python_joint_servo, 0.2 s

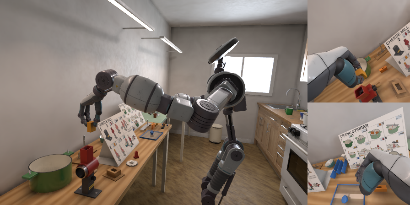R joints 31 64 -26 108 83 -42 52, 655 -294 1024, 2 79 -61, 97 -16 -18, 0, tips 30 54 100, 26 59 153, 8 54 93. L joints 59 73 -24 78 82 -73 -13, 686 696 1188, 0 -1 -100, -99 15 0, 19, tips 22 -36 153, 30 -76 154, 6 -76 154. Torso joints 544. Base. Camera 164 1479 1453, 25 -95 -17, -96 -26 4
right.servo_j([0.545, 1.124, -0.449, 1.885, 1.454, -0.729, 0.899])
right.gripper.move(0.000)
right.move_thumb(0.030, 0.054, 0.100)
right.move_index(0.026, 0.059, 0.153)
right.move_middle(0.008, 0.054, 0.093)
left.servo_j([1.024, 1.270, -0.423, 1.356, 1.424, -1.282, -0.233])
left.gripper.move(0.019)
left.move_thumb(0.022, -0.036, 0.153)
left.move_index(0.030, -0.076, 0.154)
left.move_middle(0.006, -0.076, 0.154)
torso.move(0.544)
base.move(0.000, 0.000, 0.000)

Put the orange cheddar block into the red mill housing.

right.servo_j([0.546, 1.124, -0.449, 1.884, 1.455, -0.730, 0.898])
right.move_thumb(0.030, 0.055, 0.100)
right.move_index(0.026, 0.060, 0.153)
right.move_middle(0.009, 0.054, 0.093)
left.servo_j([0.961, 1.304, -0.401, 1.288, 1.444, -1.224, -0.277])
left.gripper.move(0.004)
left.move_thumb(0.022, -0.045, 0.151)
left.move_index(0.030, -0.071, 0.153)
left.move_middle(0.006, -0.072, 0.153)
